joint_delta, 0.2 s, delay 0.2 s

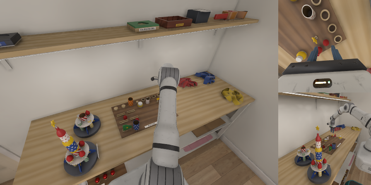R joints 34 63 59 0 58 -95, 642 -399 880, -1 0 -100, 88 -48 -1, 45. Torso joints 547. Camera 0 114 1586, 68 -31 -66, -42 -91 0

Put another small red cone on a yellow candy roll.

R508533472499497504500
